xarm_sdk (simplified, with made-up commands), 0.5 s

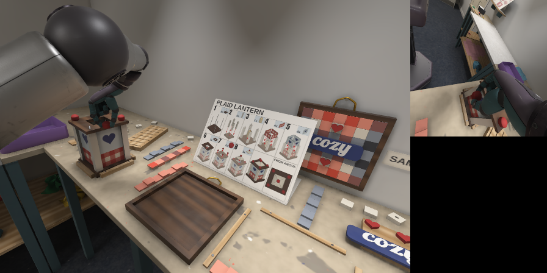R 483 310 226, 1 0 -100, -79 61 -1, 8, tips 16 31 124, 15 64 125, 7 45 63, -10 43 56, -22 42 51. Base. Camera 265 -339 466, 67 62 -41, 69 -72 4
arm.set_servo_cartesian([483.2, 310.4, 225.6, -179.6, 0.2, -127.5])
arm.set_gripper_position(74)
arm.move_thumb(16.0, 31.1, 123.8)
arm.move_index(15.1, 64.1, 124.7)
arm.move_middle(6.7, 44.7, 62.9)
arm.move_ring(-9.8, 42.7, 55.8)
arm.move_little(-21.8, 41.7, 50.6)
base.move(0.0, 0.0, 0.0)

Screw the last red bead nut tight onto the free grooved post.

arm.set_servo_cartesian([453.4, 385.6, 229.2, -179.8, 0.0, -105.1])
arm.set_gripper_position(0)
arm.move_thumb(17.9, 50.9, 116.8)
arm.move_index(18.4, 44.2, 117.7)
arm.move_middle(6.7, 44.5, 62.7)
arm.move_ring(-10.7, 42.5, 55.9)
arm.move_little(-21.2, 40.9, 51.3)
base.move(0.1, 0.1, 0.0)
